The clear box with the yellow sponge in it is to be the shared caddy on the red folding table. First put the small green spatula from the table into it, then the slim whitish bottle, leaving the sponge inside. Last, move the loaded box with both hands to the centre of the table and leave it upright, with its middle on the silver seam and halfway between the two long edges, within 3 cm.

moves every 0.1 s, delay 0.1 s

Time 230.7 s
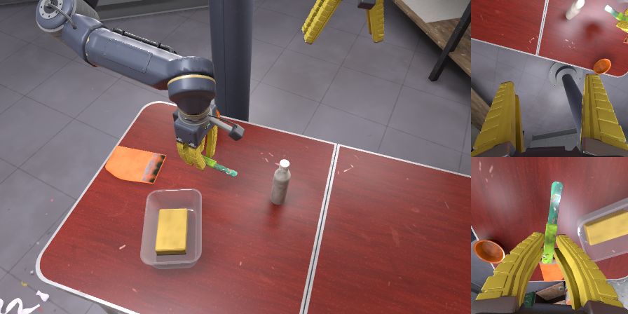C551 R482667380500600501449501414017e412605430 L558604412500600500400500495110e639553442

R486502470499528500500
R486502470499528500500
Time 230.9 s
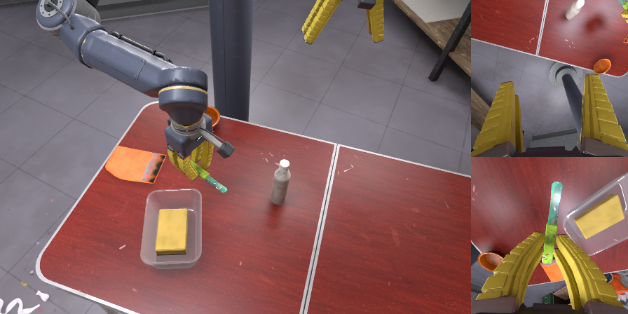C551 R479667373500600501432501427017e414604429 L558604412500600500400500495110e639553442

R486502469499529500500
R487502469499528501500
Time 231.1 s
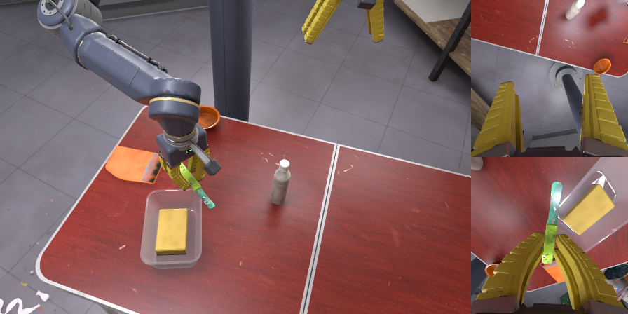C551 R476668367500600501417501444017e415602428 L558604412500600500400500495110e639553442

R488502471499527501500
R489501475499524500500
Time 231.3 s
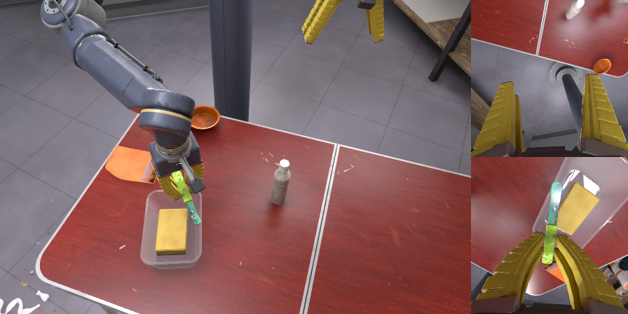C551 R473668360500600501407500462017e418601426 L558604412500600500400500495110e639553442

R490501479499520500500
R492501483499516500500
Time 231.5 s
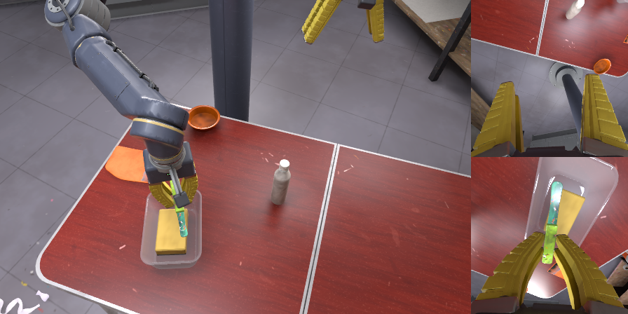C551 R471668355500600501402500479017e421599425 L558604412500600500400500495110e639553442

R495501486499513500500
R496500492
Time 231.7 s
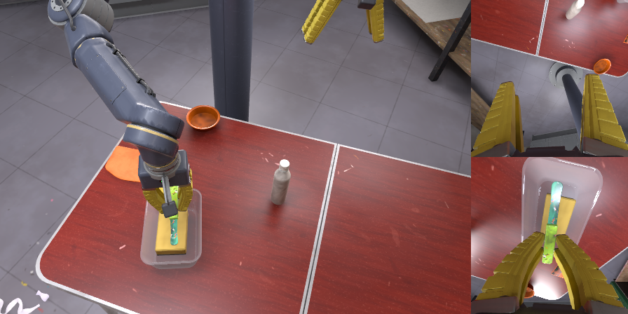C551 R469669351500600501400500490017e424598424 L558604412500600500400500495110e639553442

R499500497500502500500
R500500500
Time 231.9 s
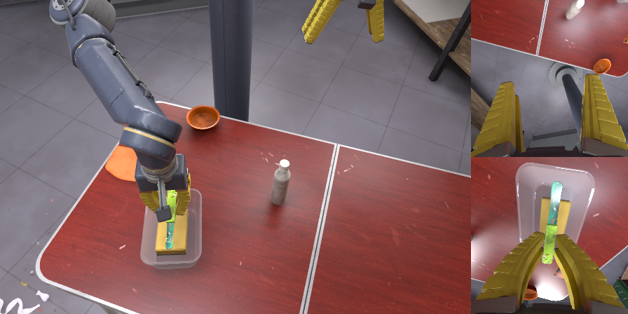C551 R468669350500600500400500494017e425597423 L558604412500600500400500495110e639553442

hold
R500501500
R500508500
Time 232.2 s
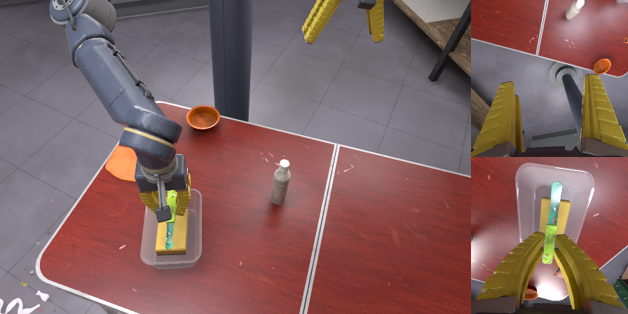C551 R468669350500600501400500494017e425597423 L558604412500600500400500495110e639553442

R501516500
R501522499
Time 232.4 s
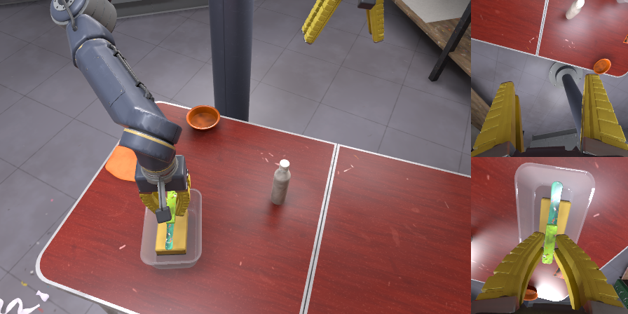C551 R468670350500600501400500494017e426598423 L558604412500600500400500495110e639553442

R500524499
R500521499
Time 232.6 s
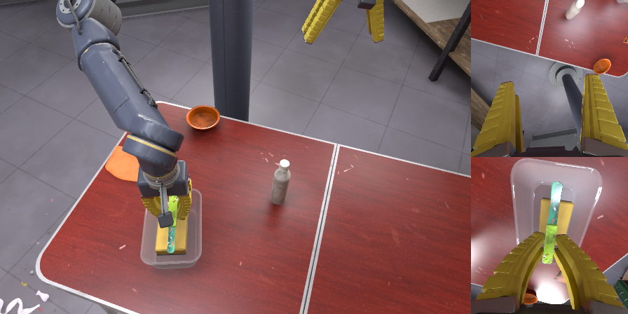C551 R469675350500600501400500494017e429599424 L558604412500600500400500495110e639553442

R500515500
R499511500499500501500
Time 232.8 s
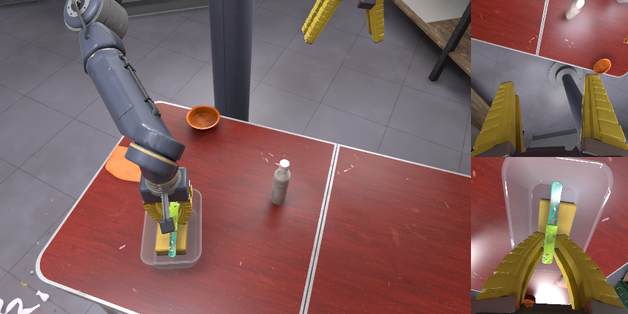C551 R469680350500600501400500494017e431601424 L558604412500600500400500495110e639553442

R500510500
R501506500
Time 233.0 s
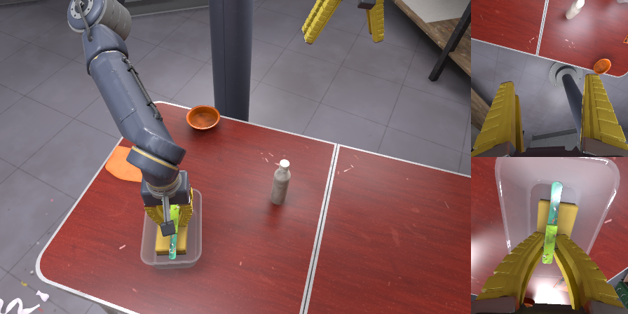C551 R468682350500600501400500494017e432602425 L558604412500600500400500495110e639553442

R500502500
hold
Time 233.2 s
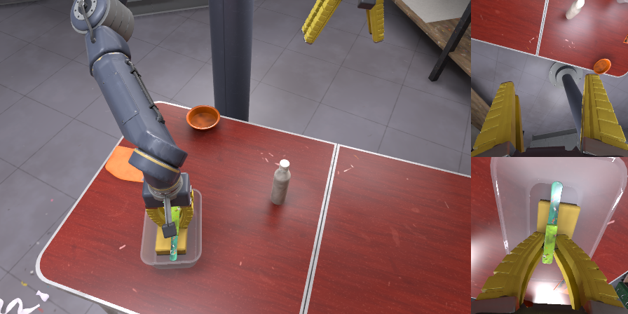C551 R469684350499600500400500494017e434602425 L558604412500600500400500495110e639553442

hold
hold
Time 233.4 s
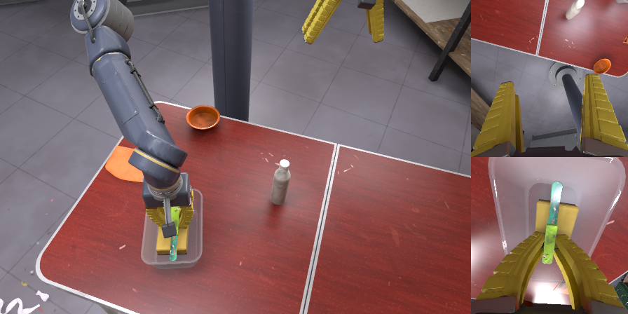C551 R468684350499600500400499494017e433602425 L558604412500600500400500495110e639553442

hold
hold
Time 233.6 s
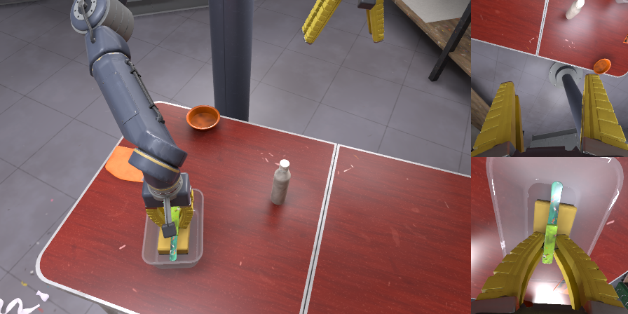C551 R468684350499600500400499494017e433602425 L558604412500600500400500495110e639553442

hold
R500500500500500500517
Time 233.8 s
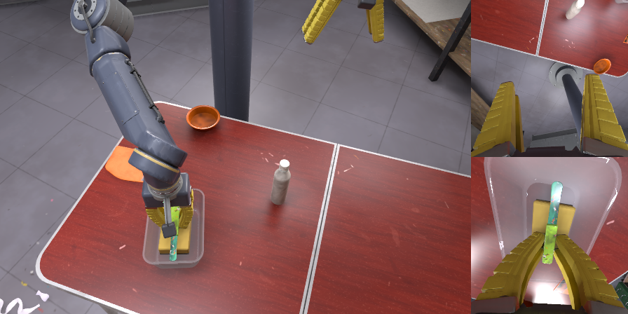C551 R468684350499600500400499494017e433602425 L558604412500600500400500495110e639553442

hold
hold
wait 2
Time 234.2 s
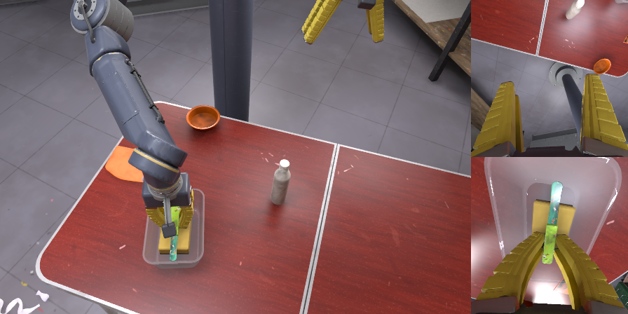C551 R468684350499600500400499494018e433602425 L558604412500600500400500495110e639553442

hold
hold
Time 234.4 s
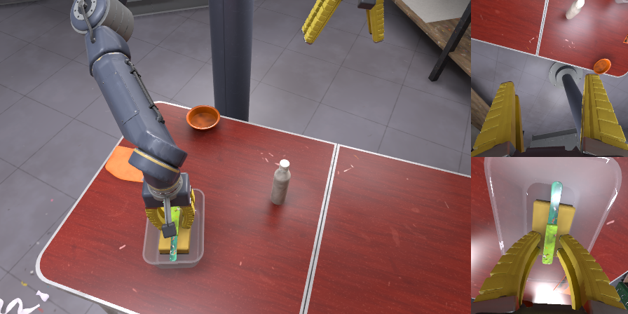C551 R468684350499600500400499494032e433602425 L558604412500600500400500495110e639553442

hold
R500491500
R500480500
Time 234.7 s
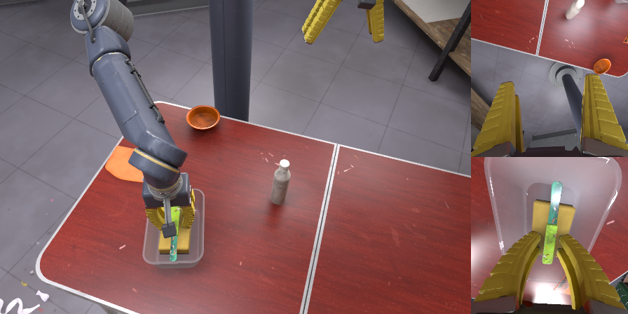C551 R468684350499600500400499494032e433602425 L558604412500600500400500495110e639553442

R500467500501501499500
R503461501502503498540
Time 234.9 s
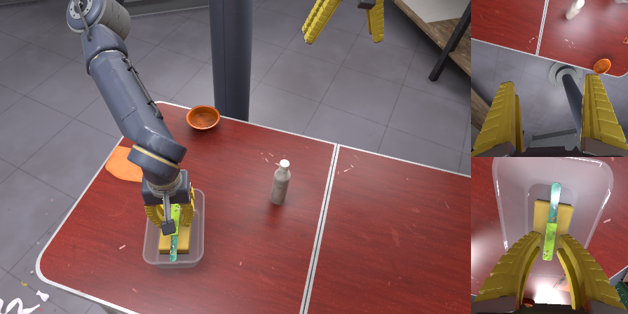C551 R468679350499600500400499494032e431601424 L558604412500600500400500495110e639553442

R509465505506509495540
R517475510511516490540
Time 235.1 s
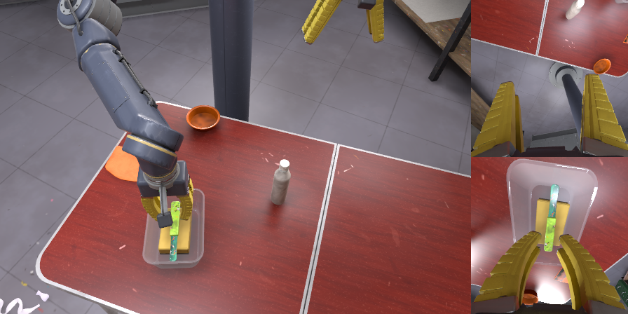C551 R469671350501600501400501496032e427599424 L558604412500600500400500495110e639553442

R521486512513520488540
R521494513514521487540
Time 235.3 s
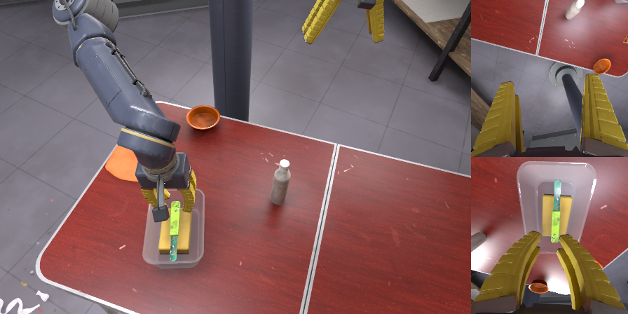C551 R473665352508599508401508508034e427597423 L558604412500600500400500495110e639553442

R522498513514521487530
R522498512514521487500
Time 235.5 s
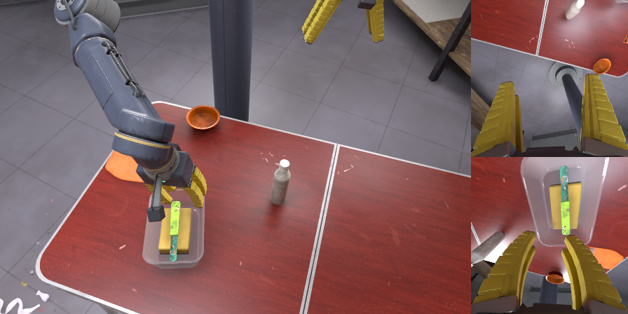C551 R477664355519597515404515524058e428597423 L558604412500600500400500495110e639553442

R522497513514522487500
R522497513513522487500
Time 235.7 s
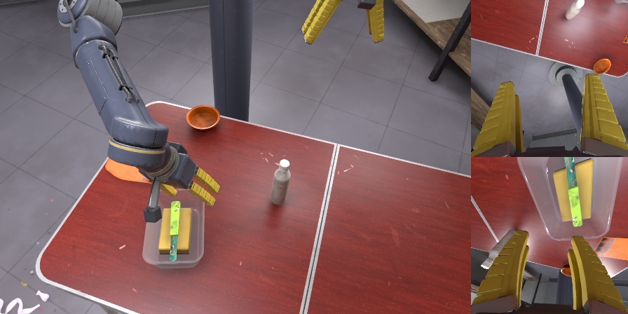C551 R482663357531593521411521541076e429598423 L558604412500600500400500495110e639553442

R522497512513521487500
R522497512513521486500
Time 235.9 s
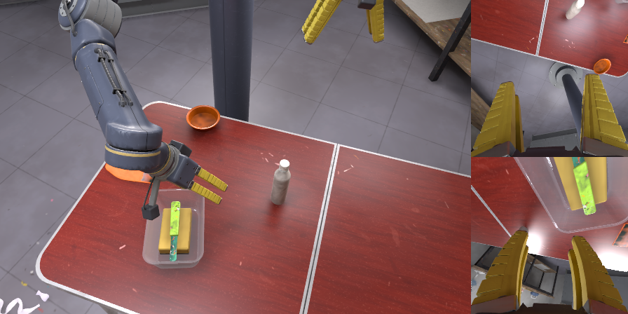C551 R487663360543587523422524557076e427601425 L558604412500600500400500495110e639553442

R522498511513521486500
R522499511513521486500
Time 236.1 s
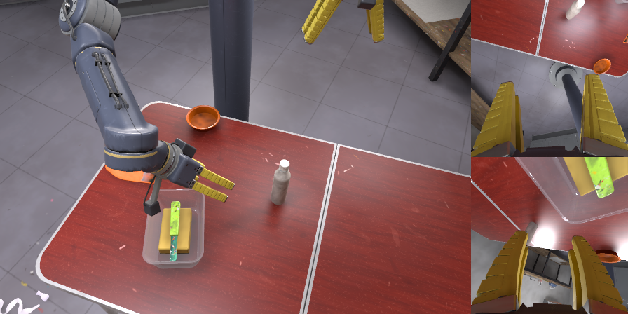C551 R492662362555580524434524571076e425605427 L558604412500600500400500495110e639553442

R524499510514521487500
R523500510513521487500
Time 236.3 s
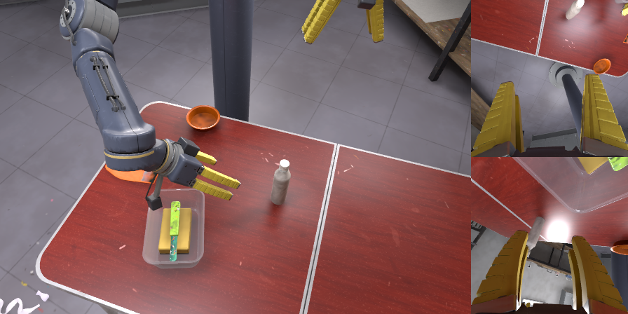C551 R497662365567571522449523583076e423609430 L558604412500600500400500495110e639553442

R524501509513521486500
R524502508513521487500
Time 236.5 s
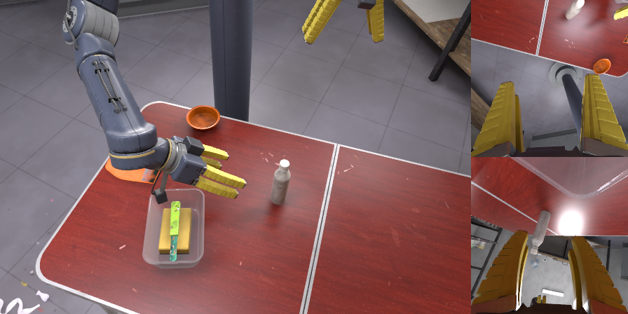C551 R502661367576563517465517592076e421615434 L558604412500600500400500495110e639553442

R523503506511519488500e496524521
R520503505509517489500
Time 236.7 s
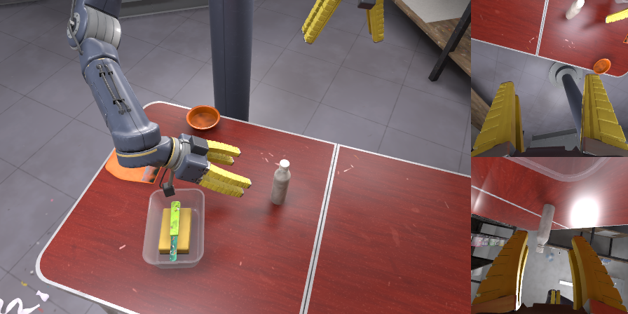C551 R507662369584554510481510598076e420620439 L558604412500600500400500495110e639553442

R515503503507513492500
R510502502505508495500
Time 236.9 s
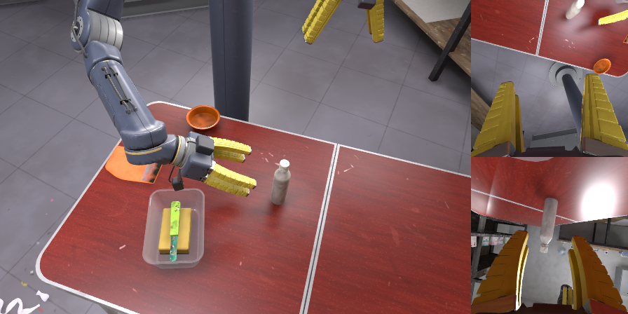C551 R511662370588547503494504600076e419625444 L558604412500600500400500495110e639553442

R505501500502504497500
hold
